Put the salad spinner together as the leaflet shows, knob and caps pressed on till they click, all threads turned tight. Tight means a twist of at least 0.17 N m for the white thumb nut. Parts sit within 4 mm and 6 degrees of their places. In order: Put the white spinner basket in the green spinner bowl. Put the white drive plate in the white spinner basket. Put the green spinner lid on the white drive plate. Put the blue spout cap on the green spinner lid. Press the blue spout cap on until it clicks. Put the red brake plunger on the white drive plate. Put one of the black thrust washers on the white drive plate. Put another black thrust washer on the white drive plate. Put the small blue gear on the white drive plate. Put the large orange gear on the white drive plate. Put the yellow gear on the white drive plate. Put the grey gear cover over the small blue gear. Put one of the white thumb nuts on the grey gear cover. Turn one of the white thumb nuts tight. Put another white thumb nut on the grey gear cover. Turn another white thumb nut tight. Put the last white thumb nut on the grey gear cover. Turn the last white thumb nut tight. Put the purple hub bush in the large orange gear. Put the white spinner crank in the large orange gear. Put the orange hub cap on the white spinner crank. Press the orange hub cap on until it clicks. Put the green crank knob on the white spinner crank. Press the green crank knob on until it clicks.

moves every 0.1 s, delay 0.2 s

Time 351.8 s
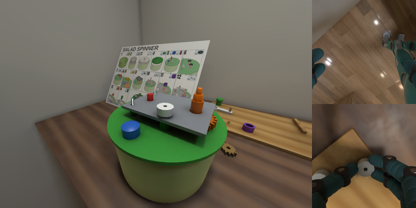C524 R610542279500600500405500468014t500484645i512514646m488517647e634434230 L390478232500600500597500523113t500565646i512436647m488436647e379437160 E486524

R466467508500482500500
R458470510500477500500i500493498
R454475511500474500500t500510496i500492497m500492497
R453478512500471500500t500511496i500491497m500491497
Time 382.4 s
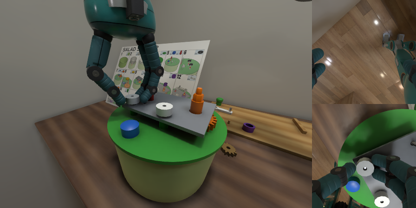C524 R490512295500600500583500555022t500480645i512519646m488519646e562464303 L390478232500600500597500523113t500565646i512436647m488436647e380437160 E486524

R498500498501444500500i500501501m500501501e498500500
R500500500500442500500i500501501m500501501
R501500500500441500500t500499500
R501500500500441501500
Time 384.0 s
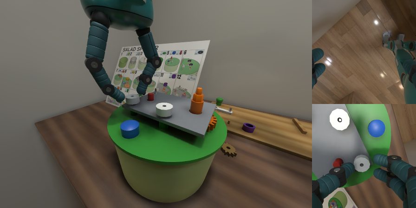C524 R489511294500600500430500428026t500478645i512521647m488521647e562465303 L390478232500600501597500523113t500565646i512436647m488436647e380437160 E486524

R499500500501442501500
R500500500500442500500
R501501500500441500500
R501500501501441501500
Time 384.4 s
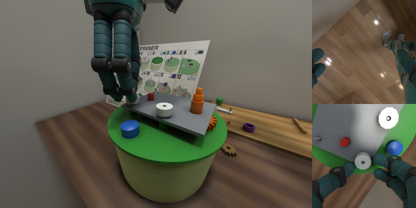C524 R489511295500600500512500401026t500478645i512521647m488521647e561465303 L390478232500600501597500523113t500565646i512436647m488436647e380437160 E486524

R502500501501441501500
R502500501500445500500e501499500
R501500500500466500500
hold
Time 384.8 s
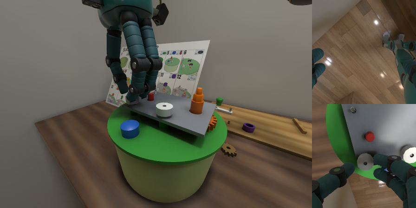C524 R489511295500600500585500447026t500478645i512521647m488521647e562467303 L390478232500600500597500523113t500565646i512436647m488436647e380437160 E486524

hold
R500500500500500500500
hold
R500501500
R500507501
R500512501t500503501i500495500m500495500
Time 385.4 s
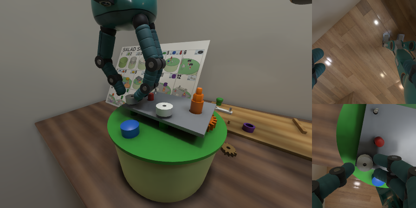C524 R490511295500600500594500465026t500478645i512521647m488521647e562466303 L390478232500600501597500523113t500565646i512436647m488436647e380437160 E486524

R500509500t500504501m500494500
Rt500505500i500494500m500494500
Rt500502500i500499500m500499500
Rt500507497i500496498m500495498
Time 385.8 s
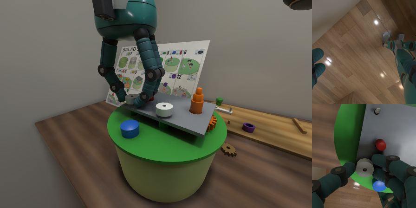C524 R490514295500600500594500465019t500481646i512517647m488517647e562468303 L390478232500600500597500523113t500565646i512436647m488436647e380437160 E486524

Rt500513494i500491496m500490496
R500501500500504500500t500518492i500487495m500486494
R500500500500525500500i500487495
R501500501500547499500t500517493m500487495
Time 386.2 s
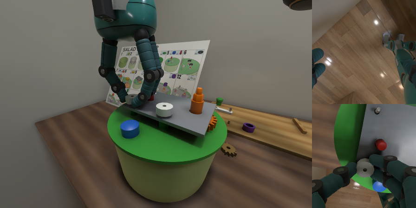C524 R490514295500600500593500462014t500484645i512515646m488515646e562468303 L390478232500600500597500523113t500565646i512436647m488436647e380437160 E486524

R501500501500556499500
R501500500500558500500
R501500500500559500500m500486495
R501500500499559499500
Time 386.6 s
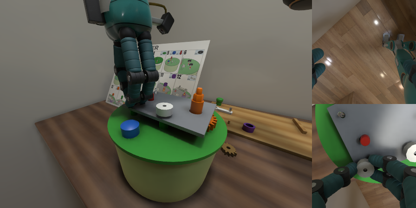C524 R490514295500600500539500408014t500484645i512514646m488515646e562468303 L390478232500600500597500523113t500565646i512436647m488436647e380437160 E486524

R502500499499560499500t500519492i500485495m500492497
R502501498499560499500i500485495m500497499e501496500
R502501498499559499500
R502500498499559500500t500512495i500486495
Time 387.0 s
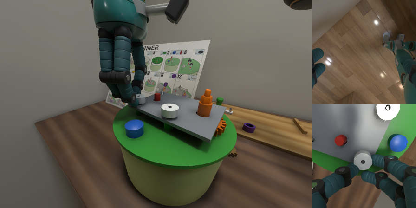C524 R490514295500600500452500412006t500487644i512517646m488503642e563468303 L390478232500600500597500523113t500565646i512436647m488436647e380437160 E486524

R501500499500559500500t500507497i500489496m500503501
R500500499500559499500t500506497m500504502
R500501498500559499500t500507497i500488496
R500501498500559500500t500503499i500492498m500504502
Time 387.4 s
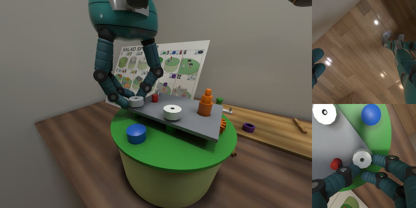C524 R490515295500600500400500493003t500490643i512513645m488505643e563467303 L390478232500600500597500523113t500565646i512436647m488436647e380437160 E486524

R500501498500559500500
R499501498499559500500t500500501e500496500
R498501498499559500500t500493503i500505502m500506502
R498502498500556500500t500492504m500503501
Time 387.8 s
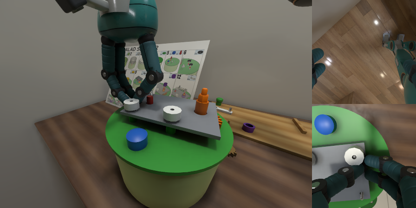C524 R490515295500600500432500574003t500491643i512509645m488513646e563466303 L390478232500600500597500523113t500565646i512436647m488436647e379437159 E486524

R499502497500545499500t500491504
R499504497499534499500t500491504m500496500
R498505497499528500500m500495499
R498505497500527500500t500490504
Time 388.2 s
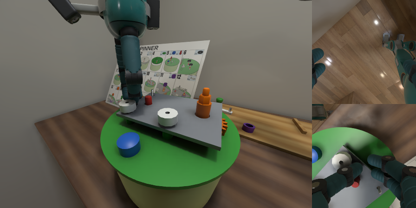C524 R490514295500600501484500599009t500489644i512513646m488517647e563465303 L390478232500600500597500523113t500565646i512436647m488436647e379437160 E486524

R499505496500527500500t500489504m500494498
R501503497500525499500t500490503
R503504497499515499500t500491503m500490497
Rt500499500m500490497
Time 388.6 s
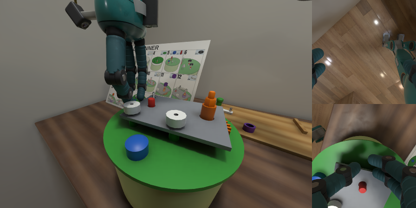C524 R489515295500600500523500597017t500482647i512513646m488518648e563465303 L390478232500600500597500523113t500565646i512436647m488436647e380437160 E486524

R503502499500501500500t500505498
R502501499t500506498m500492498
hold
Rt500501499i500501500m500496498
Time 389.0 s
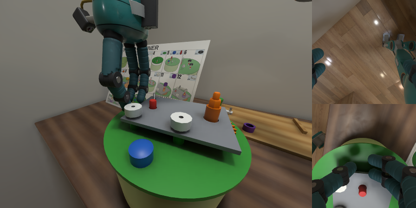C524 R489515295500600501527499596013t500484646i512513646m488513646e563466303 L390478232500600500597500523113t500565646i512436647m488436647e380437160 E486524

Rt500494500i500508501m500504499
Ri500507500m500506499
Rt500495500m500506499
Rm500506500
Rm500506500
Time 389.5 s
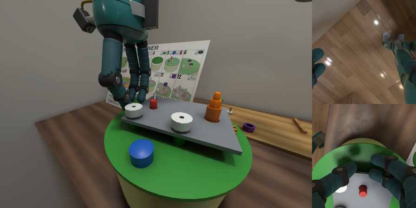C524 R490515294500600500527500596022t500479646i512520647m488516645e563466303 L390478232500600501597500523113t500565646i512436647m488436647e380437160 E486524

Rm500505501
R501495500m500504501
R501487500
R503487486500485500500m500501501
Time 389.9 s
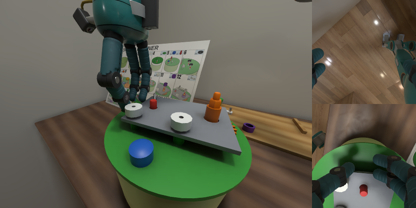C524 R490514294500600500527500596026t500478646i512521646m488522646e563465303 L390478232500600500597500523113t500565646i512436647m488436647e380437160 E486524

R505494465500461500500m500499501
R507500466500446499500
R506501484500441500500m500498500
R504501498500441500500
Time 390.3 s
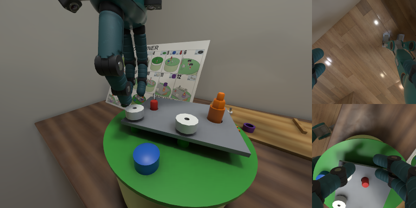C524 R491511285500600500489500599026t500479645i512521646m488523647e562464303 L390478232500600500597500523113t500565646i512436647m488436647e380437160 E486524

R504501502500441500500t500496501e503502500
R502501501500456500500t500495501
R500500501500481500500t500498500
hold
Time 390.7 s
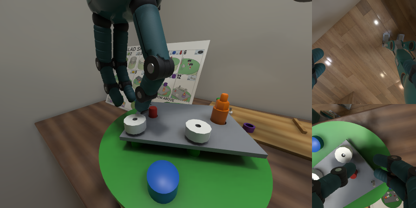C524 R493511284500600500417500556026t500478645i512521646m488521647e563466303 L390478232500600500597500523113t500565646i512436647m488436647e380437160 E486524

Rt500501500
R500500500500500500500
R500496500
R500489500e501488499
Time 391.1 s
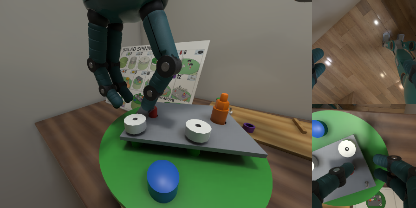C524 R493511284500600500413500549026t500478645i512521646m488521647e563466303 L390478232500600501597500523113t500565646i512436647m488436647e380437160 E486524

R500489499500486500500e502481499
R501495497500464500500e501489499
R502500495500451500500e500501500
R501500492500448501500
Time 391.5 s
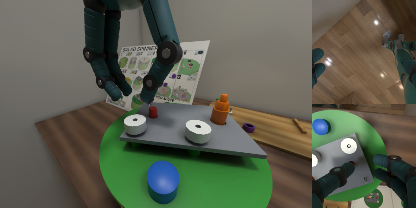C524 R493508284500600500403500525026t500478645i512521646m488521647e563461303 L390478232500600500597500523113t500565646i512436647m488436647e380437160 E486524

R502500490500447500500
R502500489500446500500
R501500489500446500500e499493500
R501501490500447500500e499490500
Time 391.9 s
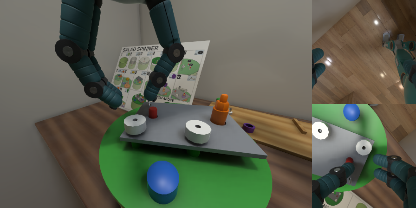C524 R493508279500600500415500447026t500478645i512521646m488521647e562463303 L390478232500600500597500523113t500565646i512436647m488436647e379438160 E486524

R501500492500447500500e498498500
R501500494500447501500e498505500
R500501497500447501500
R500504500500447500500
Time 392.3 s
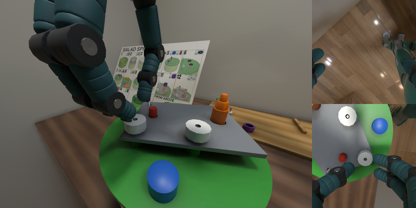C524 R494508276500600500470500404026t500478645i512521646m488521647e562462303 L390478232500600501597500523113t500565646i512436647m488436647e380437160 E486524

R500505502500447500500e502498500
R500505502500447501500e504493500
R501503501500461501500
R501502500500482500500
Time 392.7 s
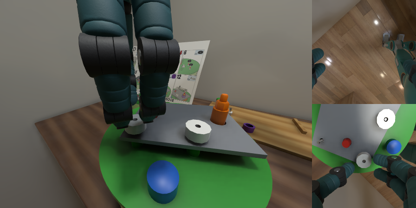C524 R494509276500600500557500418026t500478645i512521646m488521647e562462303 L390478232500600501597500523113t500565646i512436647m488436647e380437160 E486524

hold
hold
R499508500
R500514500t500504500i500496500m500495500
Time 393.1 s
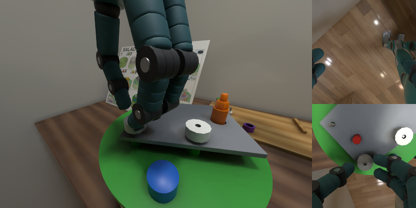C524 R494510276500600500570500428026t500478645i512521646m488521647e562462303 L390478232500600501597500523113t500565646i512436647m488436647e380437160 E486524

R500510500t500505500
R500503500t500505500i500495500m500495500
Rt500505500i500495500m500495500
Rt500506498i500496499m500495498
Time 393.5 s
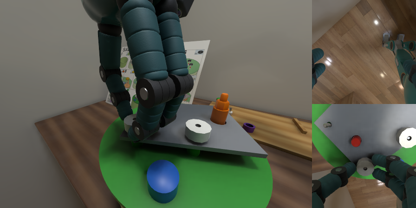C524 R494514276500600500569500428018t500482646i512517647m488517647e562465303 L390478232500600501597500523113t500565646i512436647m488436647e380437160 E486524

Rt500513494i500491496m500490496
Rt500517492i500488495m500487495
R499500501500501500500t500516493
R498500502500502500500t500516492i500488495m500486494
R497500505501504500500t500517492
R495500507501506500500i500487495
